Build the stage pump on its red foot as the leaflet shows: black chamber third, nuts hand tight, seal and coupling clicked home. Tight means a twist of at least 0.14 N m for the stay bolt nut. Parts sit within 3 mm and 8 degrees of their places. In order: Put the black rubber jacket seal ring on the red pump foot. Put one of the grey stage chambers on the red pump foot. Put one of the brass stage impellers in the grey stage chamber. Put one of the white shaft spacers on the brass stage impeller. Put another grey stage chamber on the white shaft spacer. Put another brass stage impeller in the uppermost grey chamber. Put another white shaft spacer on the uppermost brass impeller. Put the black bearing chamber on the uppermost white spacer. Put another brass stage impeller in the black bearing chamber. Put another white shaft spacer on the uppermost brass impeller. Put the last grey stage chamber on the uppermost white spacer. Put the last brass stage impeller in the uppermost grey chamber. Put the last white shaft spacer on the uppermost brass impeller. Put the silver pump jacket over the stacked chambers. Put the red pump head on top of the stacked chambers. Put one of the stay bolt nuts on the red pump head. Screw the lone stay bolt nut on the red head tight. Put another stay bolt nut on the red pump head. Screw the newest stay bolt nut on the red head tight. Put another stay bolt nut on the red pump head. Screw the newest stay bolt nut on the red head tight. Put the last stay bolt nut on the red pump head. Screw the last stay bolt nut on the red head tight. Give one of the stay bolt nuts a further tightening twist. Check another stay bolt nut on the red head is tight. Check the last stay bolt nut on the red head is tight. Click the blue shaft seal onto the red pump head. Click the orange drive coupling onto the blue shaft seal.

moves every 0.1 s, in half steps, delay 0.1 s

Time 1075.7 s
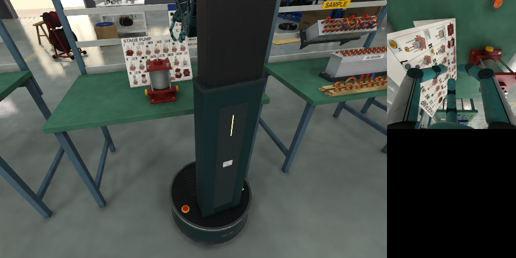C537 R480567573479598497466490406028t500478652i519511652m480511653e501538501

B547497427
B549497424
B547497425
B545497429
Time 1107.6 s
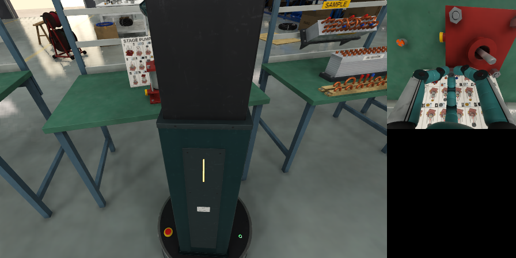C537 R462580529498600503405497531012t500486652i512507652m487507653e476510474

Rt500511495m514491492
Rm514491492
Rt500508496i490495495m511493494
R502498500500496502500t500503498i497498498m504498498
R502498500500492502500t500499500i501500500m499500500
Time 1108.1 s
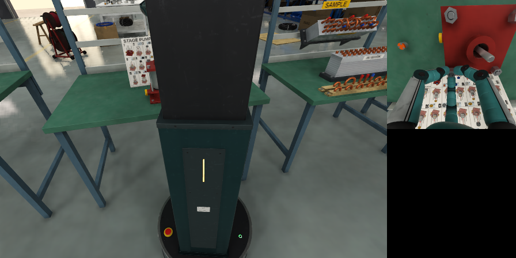C537 R462580529498600503406497534012t500486652i512507652m487508653e476509475

R502498500500492500500t500499500
R500500500500486500500t500498500i501501500m499501500
R500500500500454500500t500497500i501501500m498501500
R500500500500418500500t500494500i505503499m495503499
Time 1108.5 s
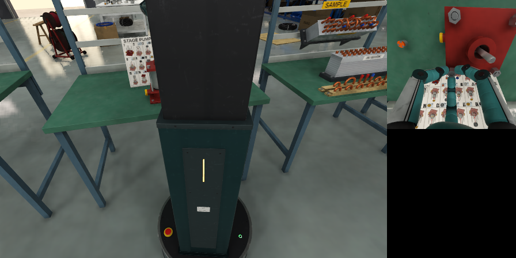C537 R462580529498600502404497528016t500484652i514508653m485509653e476510474

R500500500502396500500i505503499
R500500500502388500500i504502500m497502500
R502500498500386500500
R502500500500386498500
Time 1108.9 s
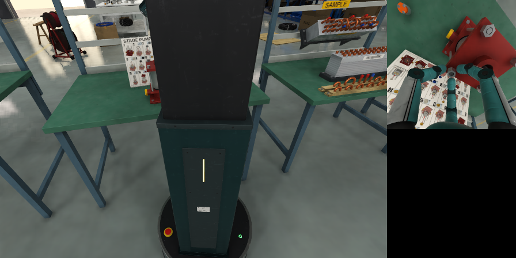C537 R462580529496600500408496461027t500479652i519511652m481511652e480523464

R502502500502386500500
R500502500502386500500m501500500
R500500500502386500500
R502500500502394500500
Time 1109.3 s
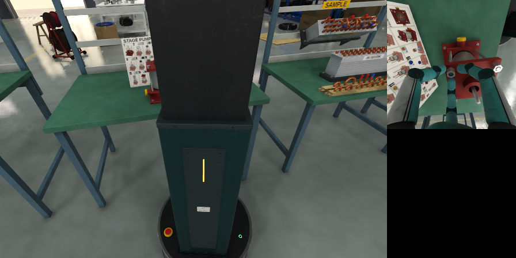C537 R462580529497600497468497405028t500478652i519511652m480511653e487533455

R502500502502432500500
R502500502500474500500
R500500500
hold
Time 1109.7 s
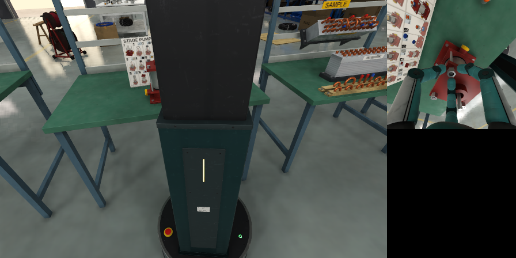C537 R462580529499600498518498402027t500478652i519511652m481511653e491535454

Rt500503500i498499500m503498500
Rt500505500i496498500m505497500
Rt500505500m505497500
R500502498t500505500i496498500m505497500
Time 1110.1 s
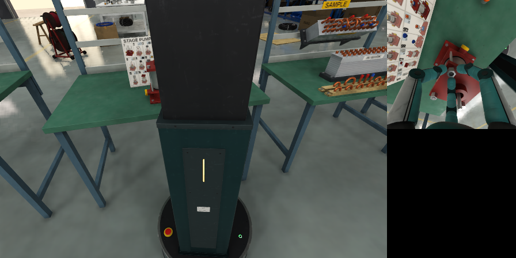C537 R462580529499600497518497402023t500481652i518510652m483510653e491535454

R500502500t500505500i496498500m505497499
Rt500499500i496498500m501499499
Rt500499499i496498500
Rt500503498i498499499m504498498
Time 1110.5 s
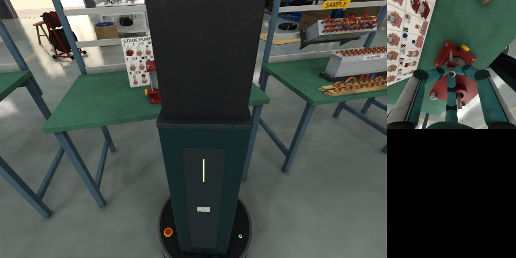C537 R462580529499600497518497402015t500484653i513508653m486508653e491535454

Rt500508497i494496496m509495496
R500500500t500510496i491495494m512493494
Rt500509497i491495495
R500498500500502500500
R500498500500506500500
R500500500500524500500
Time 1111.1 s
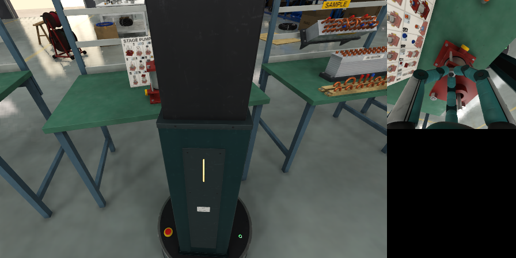C537 R462580529499600497517497402012t500485652i512507652m487507652e491535454

R500500498500546500500
R500500498500576500500
R500500498500600500500
R500500498500612500500t500510496i490495495m513493494
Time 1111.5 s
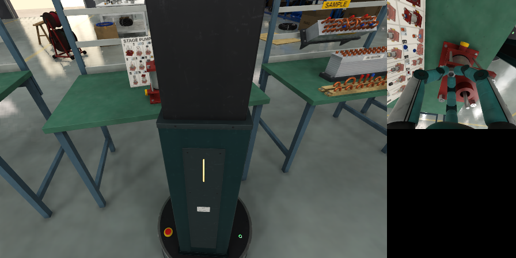C537 R462580529498600497485497401012t500485653i512507652m487507652e489534454

R500500498500614500500t500511495i489494494m514493493
R500500498498614500500t500512494i488494493m516492491
R500500500498616500500m515492491
R500500500498616500500m516492491
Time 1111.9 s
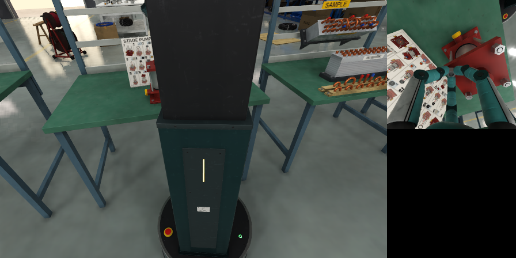C537 R462580529496600500417497444012t500486653i512507652m487507653e482527461

R500500498500612500500m515492491
R500500498500592500500
R500500498498566500500
R502500498498536500500i488494494m516493492
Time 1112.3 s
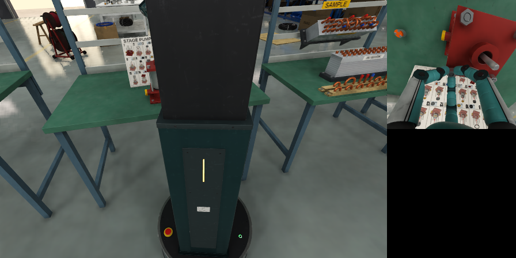C537 R462580529497600503402497518012t500486652i512507652m487507652e477513472

Rt500508496i492496496m512495494
Rt500509496i491496496m512495494
Ri490495495m514494493
Rt500508496i492496496m512495494
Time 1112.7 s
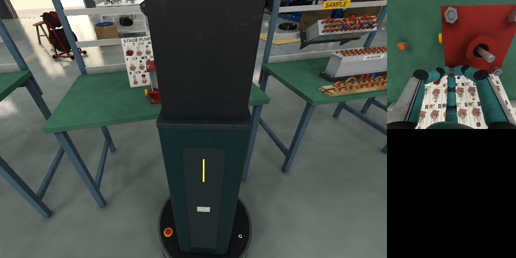C537 R462580529498600503406497534012t500486652i512507652m487507653e476508476

R502500498500496500500t500503499i497499499m504498499
R502498498500494500500t500499500i501500500m499500500
R502498498500492500500t500499500i501501500m499501500
R500500500500486500500t500498499i501501499m499501499
R500500502500454500500t500497499i502501499m499501499
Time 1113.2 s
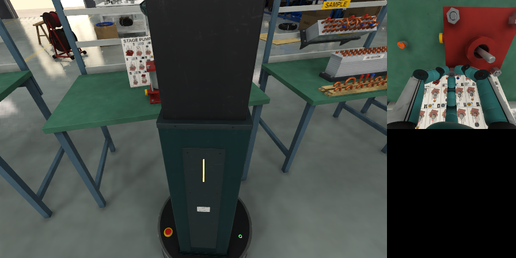C537 R462580528498600502405497531016t500485653i514508652m485509653e476509475

R500500502502418500500t500494500i505503500m496503499
R500500500502396500500
R500500498500388500500
R500500498500386500500
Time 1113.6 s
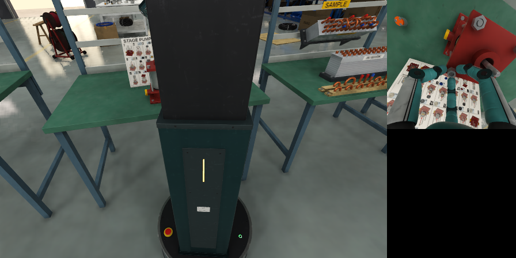C537 R462580529496600501402497481025t500479652i518510652m482510652e479520467

R502500500502386500500t500499500
R502500500502386500500
R502500500500386500500
R502502500500386500500
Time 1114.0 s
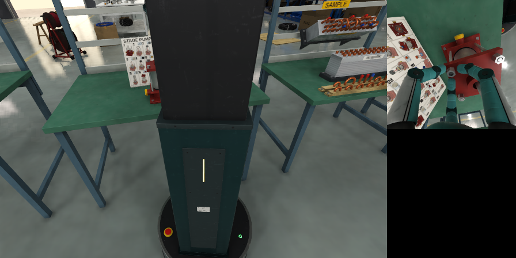C537 R462580529497600498449497414028t500478652i519511652m481511652e485531457

R502500500502392500500
R500500502502432500500
R500500502502474500500
hold
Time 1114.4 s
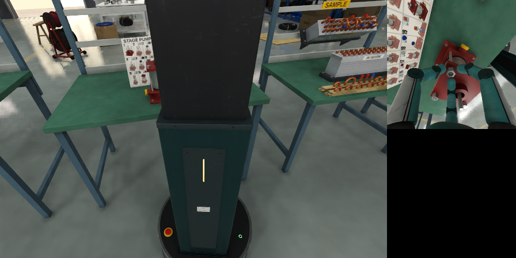C537 R462580529499600497516497401028t500478652i519511652m481511652e491535454

hold
Rt500502500i498499500m502499500
R502502498t500505500i496498500m504498500
hold
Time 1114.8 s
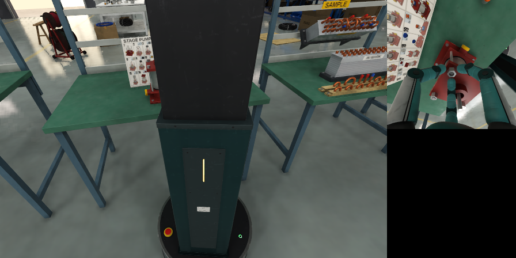C537 R462580529499600497518498402027t500478652i519511652m481511652e491535454

Rt500505500i496498500m504498500
Rt500505500i496498500m504498500
Rt500505500i496498500m504498500
Rt500499500i496498500m504497500
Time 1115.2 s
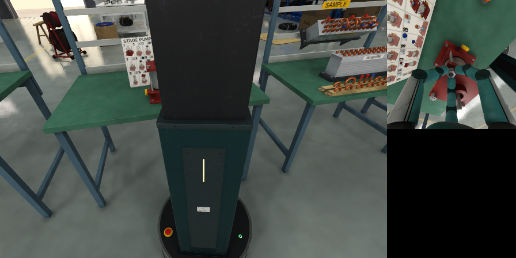C537 R462580529499600497518498402016t500484653i514508652m485509652e491535454

Rt500502499i499499499m502499499
Rt500506497i494497496m507496496
Rt500511495i489494493m511493493
Rt500513494i487492493m514492492
R502500498500502500500
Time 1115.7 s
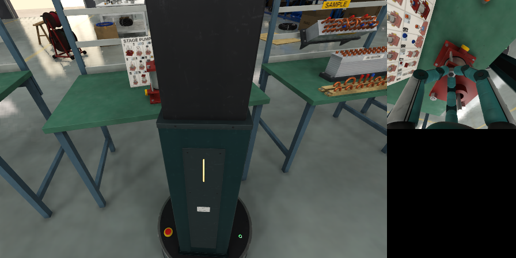C537 R462580529499600497518498402013t500485652i512507652m487508652e491535454

R502498498500508500500
R502500498500524500500t500511495i488493493
R500500498498546500500
R500500498498576500500
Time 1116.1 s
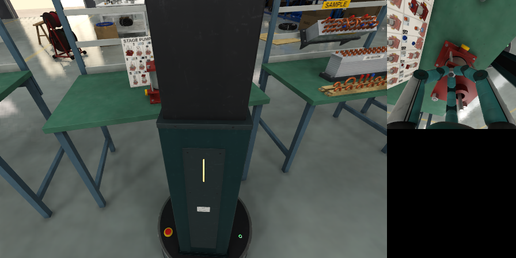C537 R462580529498600497510498401012t500486652i512507652m487507652e491535453

R500500498500600500500
R500500498500612500500
R500500498500614500500
R500500498500616500500
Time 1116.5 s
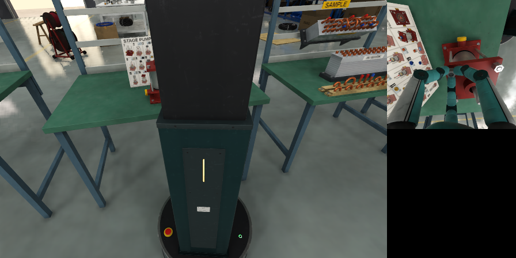C537 R462580529496600498447497415012t500486652i511507652m487507652e485531457

R500500500498616500500
R500500500498614500500
R500500500498610500500
R500498500500592500500
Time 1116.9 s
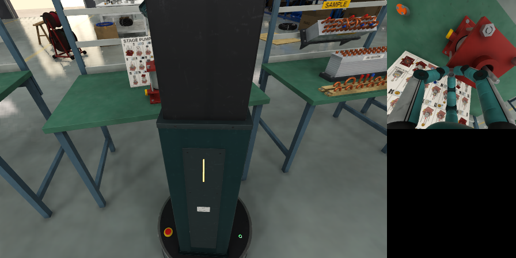C537 R462580529496600502402496483012t500486652i512507652m487507652e479520467

R502500500500568500500
R502500500498536500500
hold
hold
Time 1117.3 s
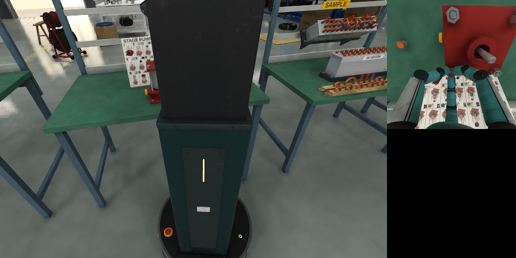C537 R462580529498600503406497533012t500486652i512507652m487507652e476508475

Ri488492493m513491492
Rt500508496i491494495m510493494
R502498498502496500500t500503499i497498499m503498499
R502498498502494500500t500499500i501500500m499500500
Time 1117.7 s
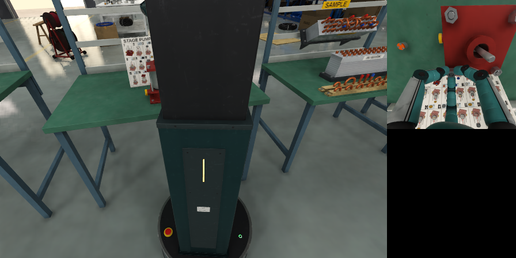C537 R462580529498600502406497533012t500486652i512507652m487508652e476507476

R502500500500492500500t500499500
R502500500500486500500t500498499i501501499m499501499
R500500500500454500500t500497500i502501500m499501500
R500500500500418500500t500494500i504503500m495503500
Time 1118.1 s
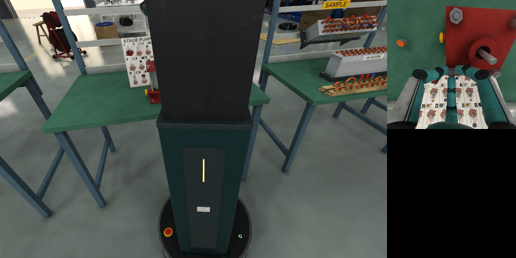C537 R462580529498600502403497525017t500484652i514508652m485509652e476510474

R500500500500396500500i505503500
R500500500502390500500i503502500m497501500
R500500500502386500500
R502500500502384500500t500499500
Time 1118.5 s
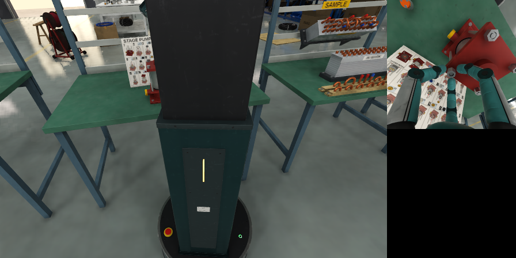C537 R462580529496600500412497452027t500479652i519511652m481511653e480523464

R502500500500384500500
R502500500500386500500
R502500500502386500500
R502500500502394500500
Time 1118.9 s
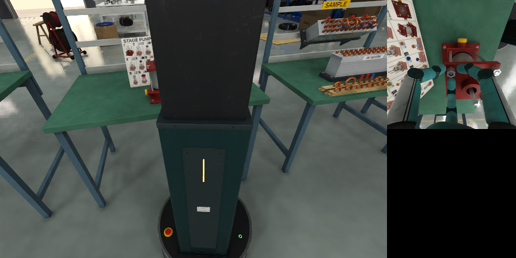C537 R462580529498600497478496403027t500478652i519511652m481511653e487532456

R500500500502432500500
R500500500502474500500
hold
hold
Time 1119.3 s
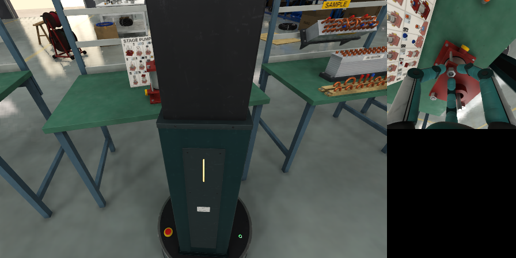C537 R462580529499600498518498402027t500478652i519511652m481511653e491535454

Rt500502500i498499500m503498500
R502502500t500505500i496498500m505497500
hold
Rt500505500i496498500m505497500
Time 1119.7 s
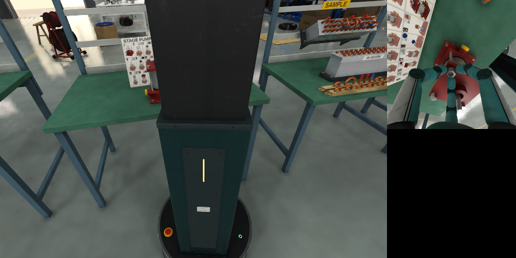C537 R462580529499600497518498402021t500481652i516509652m484509653e491535453

Rt500505500i496498500m505497500
Rt500505500i496498500m501500499
Rt500499500i496498500m500500499
Rt500503499i498499499m505497498
Rt500507497i494496496m510494496
